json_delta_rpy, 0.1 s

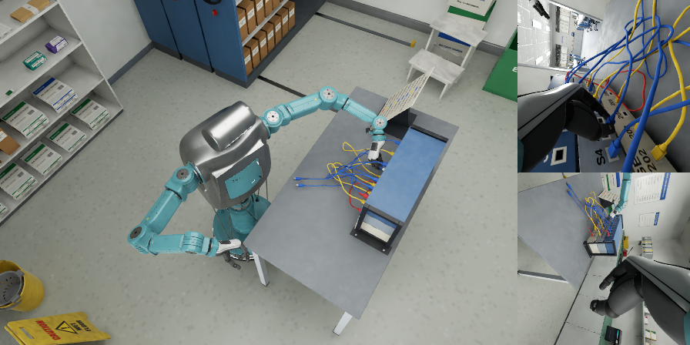R 515 -270 1190, 65 0 -76, 1 100 1, 14, tips 15 26 124, 15 68 126, 6 44 74. L 484 582 936, 55 11 -83, -25 97 -3, 3, tips 15 -34 125, 17 -58 126, 7 -45 62. Base. Camera 954 -394 2526, -45 27 -85, 62 78 -9

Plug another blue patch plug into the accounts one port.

{"left": {"grip": 0.00}}
